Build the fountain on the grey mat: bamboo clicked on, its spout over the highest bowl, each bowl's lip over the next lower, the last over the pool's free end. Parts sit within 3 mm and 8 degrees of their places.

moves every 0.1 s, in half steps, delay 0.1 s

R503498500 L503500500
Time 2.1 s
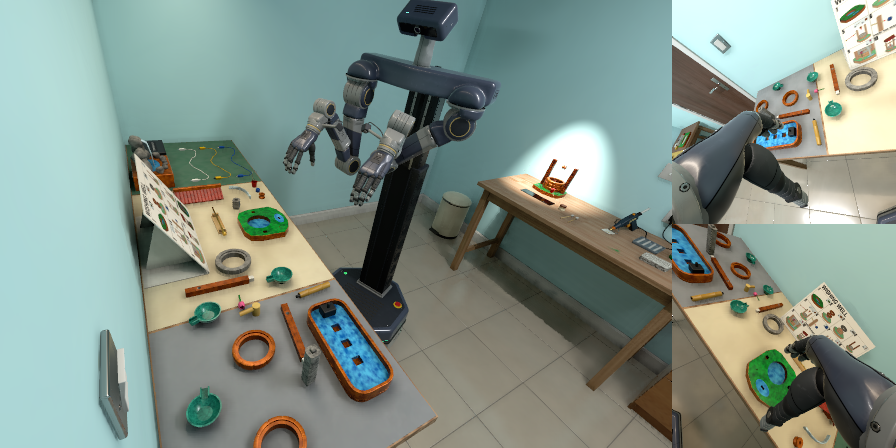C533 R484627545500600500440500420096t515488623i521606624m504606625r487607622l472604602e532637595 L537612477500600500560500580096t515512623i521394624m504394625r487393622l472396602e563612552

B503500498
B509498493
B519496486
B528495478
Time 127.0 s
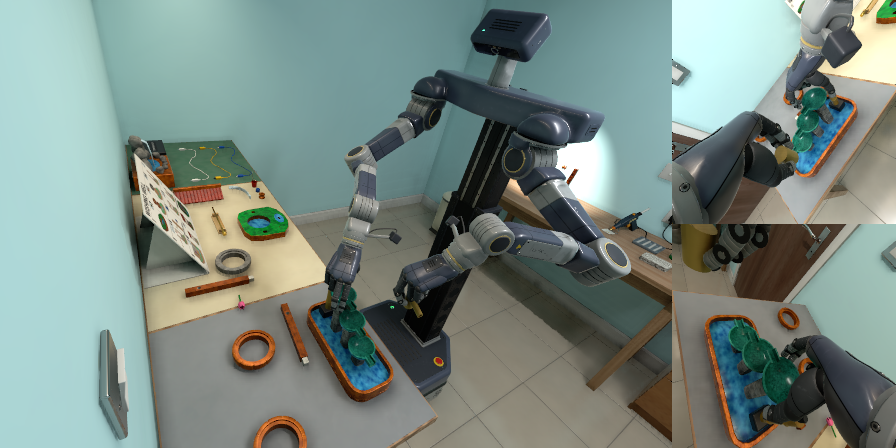C533 R525654408500600500467500406080t515499624i524594625m506594625r490541565l478539559e535600512 L562632389500600500599500511016t514470624i524440626m506438625r490457556l478458551e664595396

R500486504e494490499
R500464504e488482500
R483458518e482486513 L492498509
R454474541e477496533 L477500521500496500500
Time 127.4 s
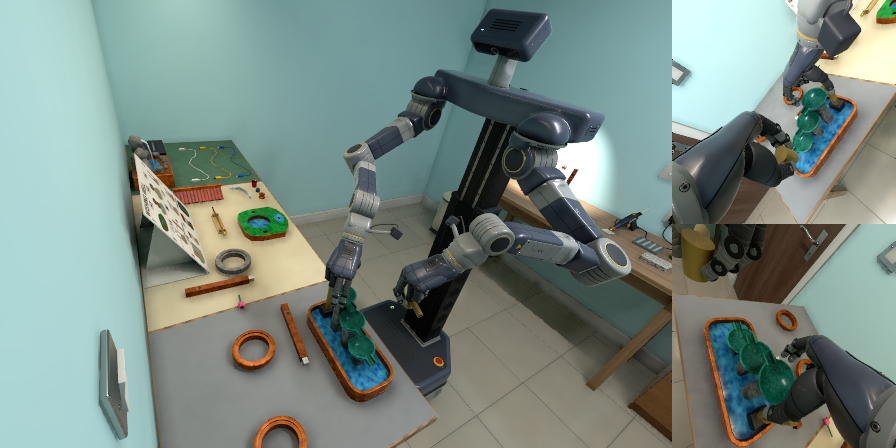C533 R524649409500600499467499406080t515499624i524594625m506594625r490540566l478539559e532598513 L561632390500600500599500511016t514470624i524440626m506438625r490457556l478458551e663595396

R430490559e474504550 L457502536500492500500
R421498568 L438504550500492500500
R421504572 L427504557499490502500
R427504578 L423504560499488502500
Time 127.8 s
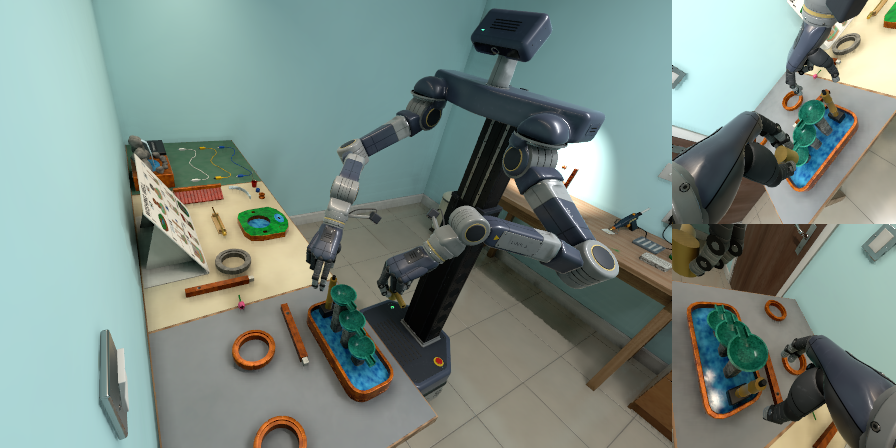C533 R507648423500600499467499406080t515499624i524594625m506594625r490540566l478539559e527600526 L548633399500600501598500517016t514470624i524440626m506438625r490457556l478458551e651597393

R437504584 L424504563497488501500e405502493
R448502593 L423504564499488502500e401498497
R462504600e496516580 L421504563499488502500
R474504604e503518584 L422504562499488502500i498509497
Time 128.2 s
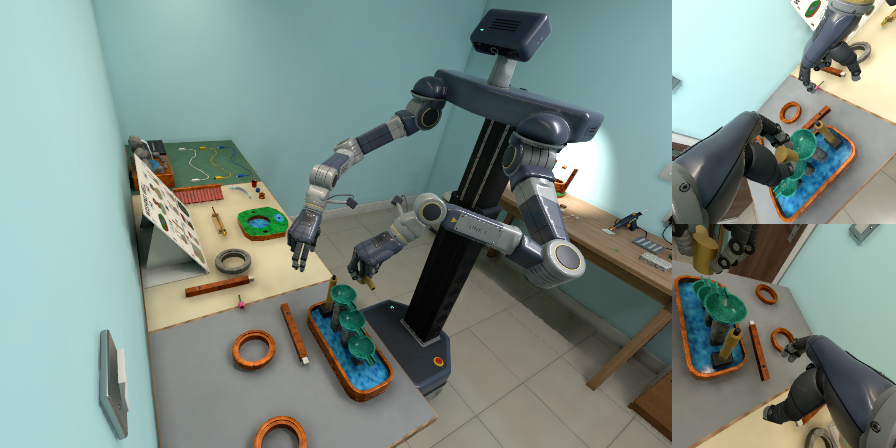C533 R495649442500600499467499406080t515499624i524594625m506594625r490540566l478539559e526604542 L531635412500600500596500526016t514470624i524440626m506438625r490457556l478458551e630597392

R484504606 L430508555499490502500
R495504607 L446520543500492500500
R500502598 L467526527500494500500
R502502586 L488528514
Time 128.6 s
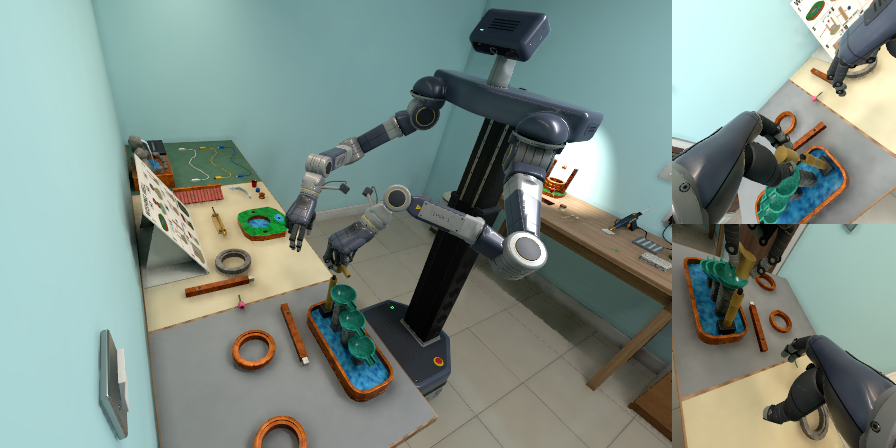C533 R493650465500600499467499406080t515499624i524594625m506594625r490540566l478539559e531610561 L518639421500600500595500532016t514470624i524440626m506438625r490457556l478458551e615598397

R501502567 L501522503
R500502548e512502532 L503510499
R502502529
hold
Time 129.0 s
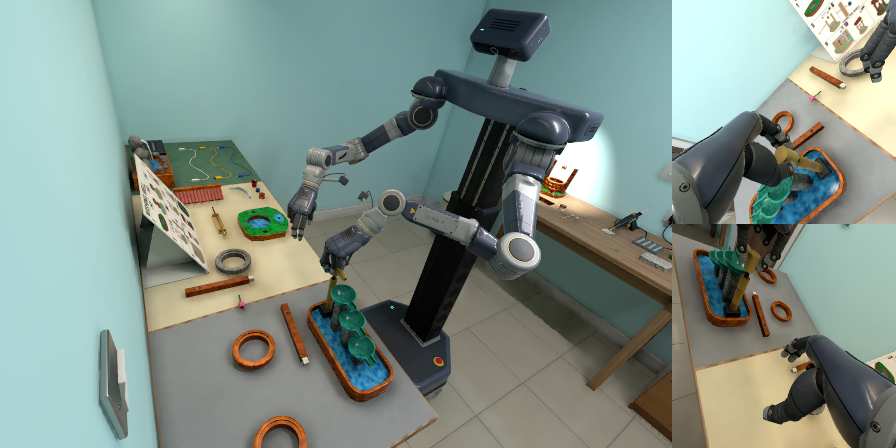C533 R493651476500600499467499406080t515499624i524594625m506594625r490540566l478539559e535612569 L518642422500600500594500533016t514470624i524440626m506438625r490457556l478458551e615600398

hold
R502498501
hold
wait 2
R503498499 L503498499
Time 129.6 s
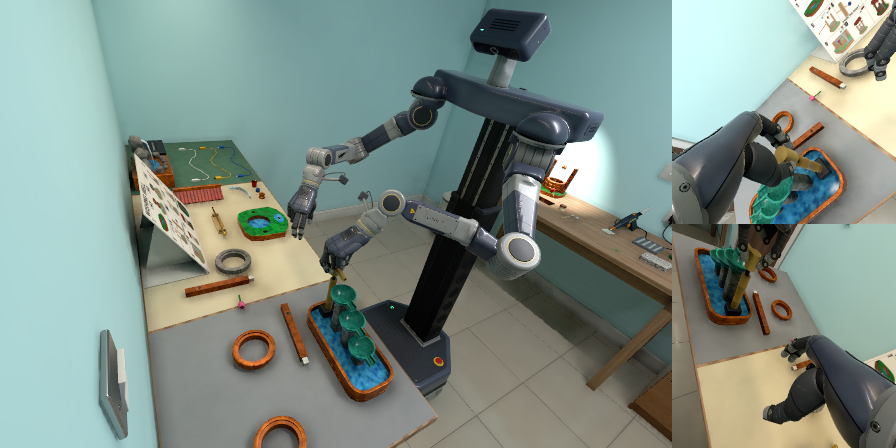C533 R493651476500600499467499406080t515499624i524594625m506594625r490540566l478539559e535612569 L518642421500600500595500533016t514470624i524440626m506438625r490457556l478458551e615600398

hold
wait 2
L504504500
L504508500
L502508501
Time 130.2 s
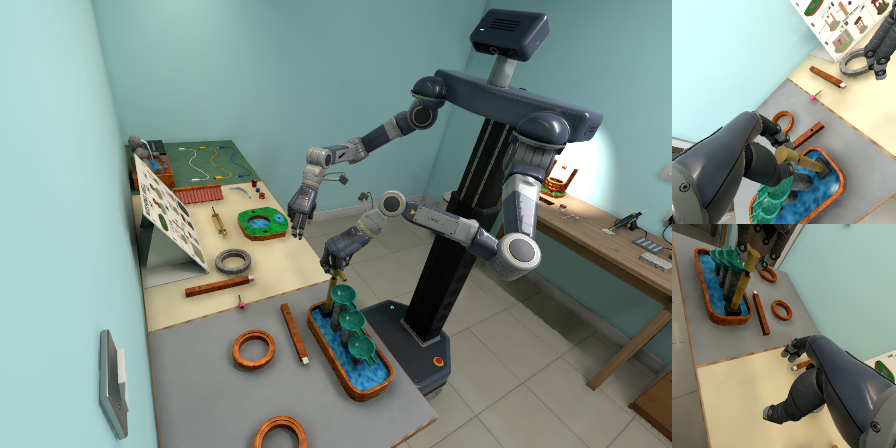C533 R493651476500600499467499406080t515499624i524594625m506594625r490540566l478539559e535612569 L518643421500600500595500533016t514470624i524440626m506438625r490457556l478458551e616600398

L502508501
L502510501
L503512499
L503512499
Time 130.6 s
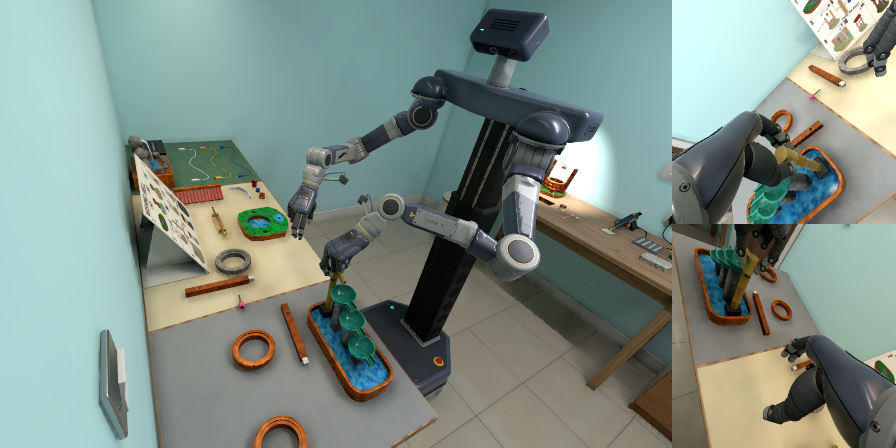C533 R493651476500600499467499406080t515499624i524594625m506594625r490540566l478539559e535612569 L518645421500600500595500533016t514470624i524440626m506438625r490457556l478458551e616601399

L502510501
L502506501
hold
hold
Lt502481494i498512495m500507497
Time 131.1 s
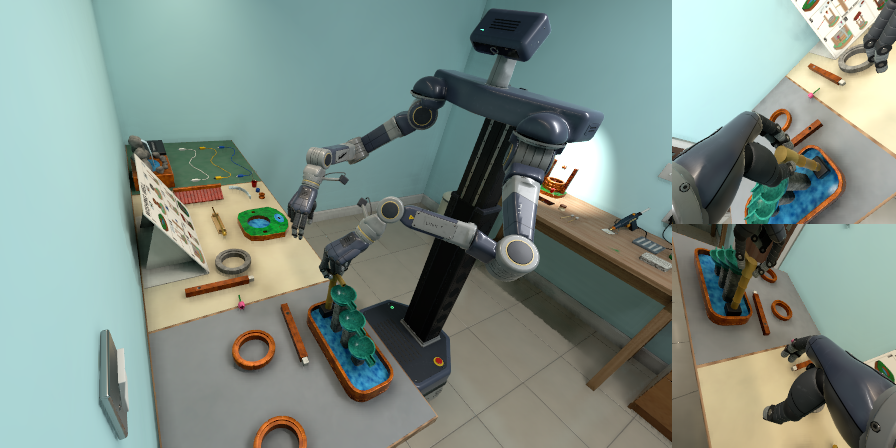C533 R493650476500600499467499406080t515499624i524594625m506594625r490540566l478539559e535612569 L518647421500600500595501533016t514470624i524440626m506438625r490457556l478458551e616602399

L502502501t503472489i497517493m500512495
L502504501t504471489
L503506502
L503510502e501498498
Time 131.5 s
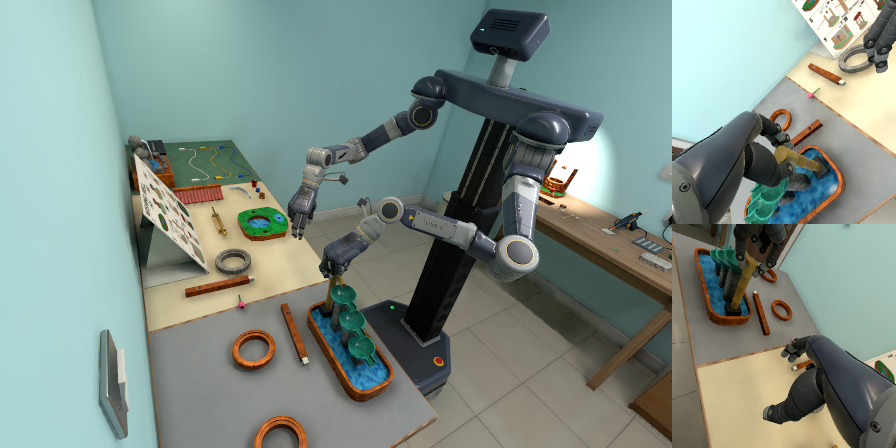C533 R493650476500600499467499406080t515499624i524594625m506594625r490540566l478539559e535612569 L518647421499600500595501533014t514469624i524441625m507438625r490457556l478458551e616602399

L502512501500502500500
L502514501
L503518499
L503520499
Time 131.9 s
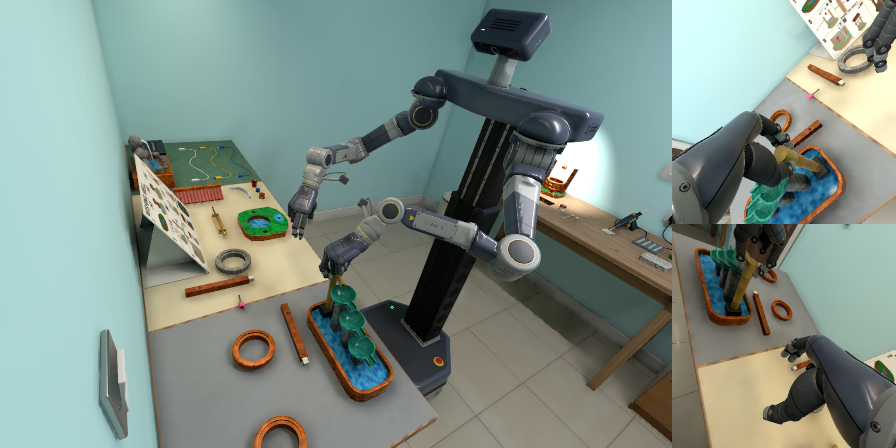C533 R493650476500600499467499406080t515499624i524594625m506594625r490540566l478539559e535612569 L518647421499600500595501532014t514469624i524441625m507439625r490457556l478458551e616602399

L503520499
hold
Li497515495m499512495
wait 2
L504514500t504477492i498512495m499509496
L504508500t503482494i498509496m500507497
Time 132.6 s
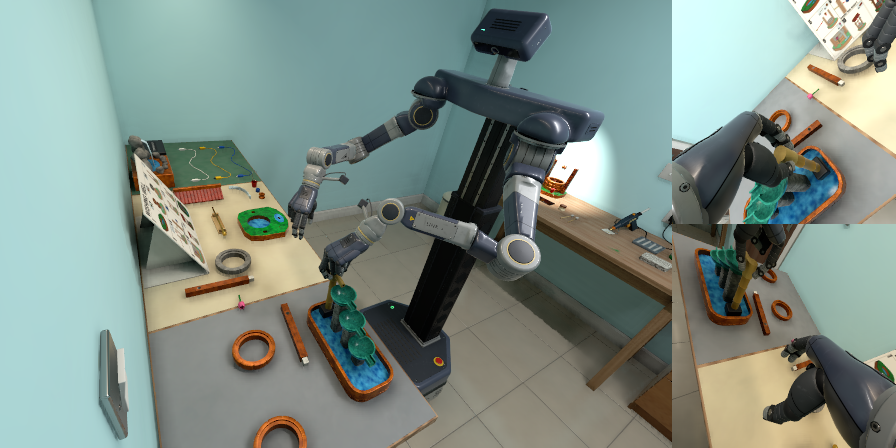C533 R493650476500600499467499406080t515499624i524594625m506594625r490540566l478539559e535612569 L518647421499600500595502532014t514470624i524442626m506439625r490457556l478458551e617602399

L503504499t503485496i498508497m500506498
L502498501t502488497i498507498m500505499
Lt502489497i499506498m500504499
Lt502490498m500504499
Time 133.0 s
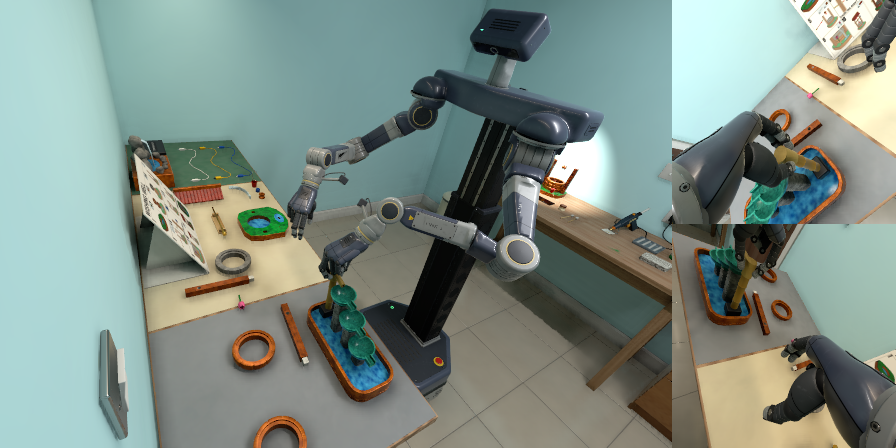C533 R493651476500600499467499406080t515499624i524594625m506594625r490540566l478539559e535612569 L518647421499600500595501532016t514470624i524441626m506438625r490457556l478458551e616602399

L504496500t502491498i499505499m500503499
L504494500
L502492501t501492498r500500501
L502492501l500500501
Lt501493498
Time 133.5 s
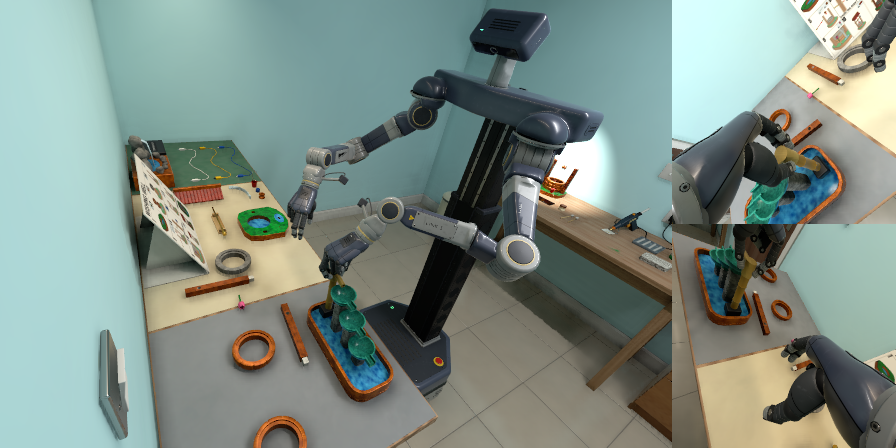C533 R493651476500600499467500406080t515499624i524594625m506594625r490540566l478539559e535612569 L518647421500600500595500532016t514471624i524440626m506438625r490457556l478458551e616601399

Li499505498r500501501l501501501
Ll501501501
hold
Lt501495499i499504499m500503499
Lt500498500i500501500m500501500
Lt500501500i500499500m500499500
Lt500502500i500498500m500498500
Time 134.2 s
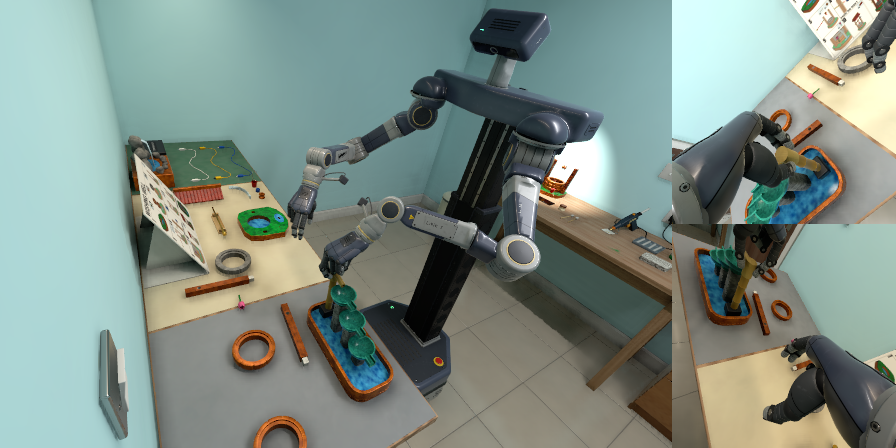C533 R493650476500600499467499406080t515499624i524594625m506594625r490540566l478539559e535612569 L518646421499600500595501532018t514472625i525440626m506437626r490458558l479459553e616601398

Lt500503500i500497500m500496500
Lt500504500i500496500m500496500
Lt501506500i499489500m500493500r500501503l500501502
Lt501504500i499491500r500503503l501502503
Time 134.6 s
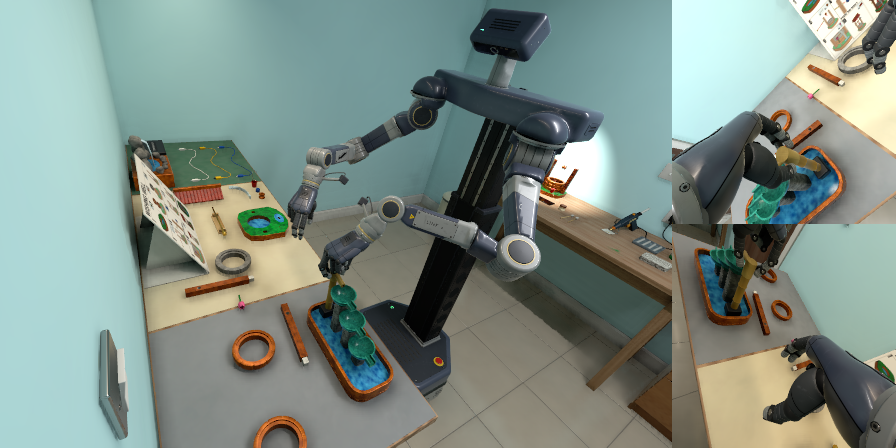C533 R493651476500600499467499406080t515499624i524594625m506594625r490540566l478539559e535612569 L518646421499600500595501532026t514475625i525436626m506433626r490458558l479459553e616601398

Li499495499r500501506l500501505
Lt501500500
Lr500499503l500500503
Lr500500502
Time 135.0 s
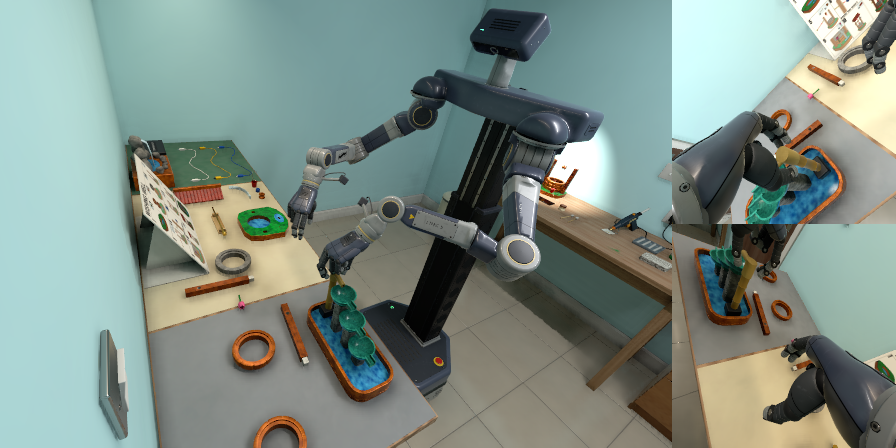C533 R493651476500600499467499406080t515499624i524594625m506594625r490540566l478539559e535612569 L518646421499600500595501532035t515478625i523429625m506428626r490460564l478461558e616601398

Ll500500501
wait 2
L502478501
L505456498
L515440485e504472481
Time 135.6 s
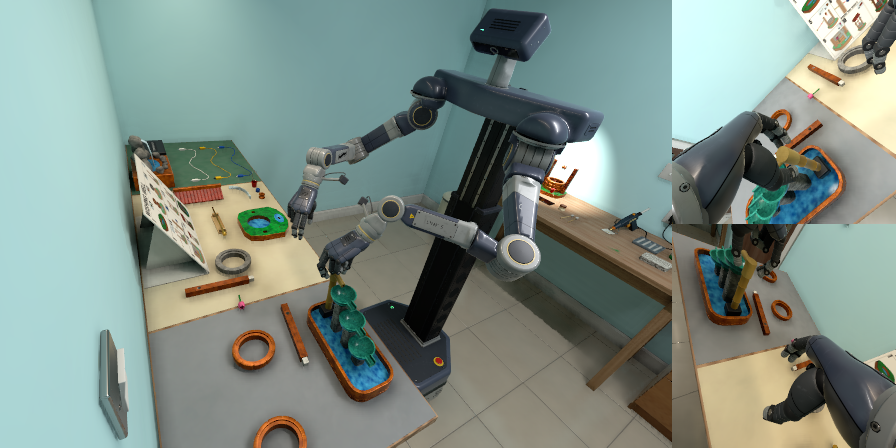C533 R493651476500600499467500406080t515499624i524594625m506594625r490540566l478539559e535612569 L518643421499600500595501532035t515478625i523429625m506428626r490460566l478461559e616600398

L527434469e519468474
L538432453e533470473
L547434444e544474474
L549438441e548474476
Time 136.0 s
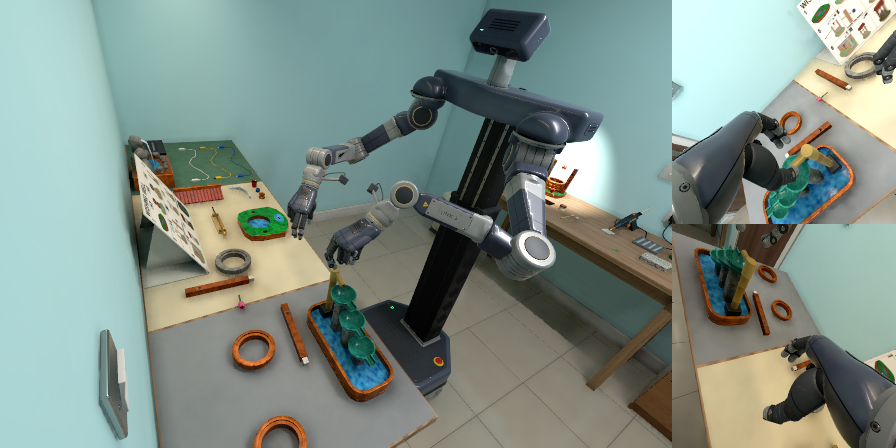C533 R493651476500600499467499406080t515499624i524594625m506594625r490540566l478539559e535612569 L524629413499600500595501532034t515478625i523429625m506428626r490460566l478461559e623593392

L547442444e544472479
L541446452
L534456460
L526468471
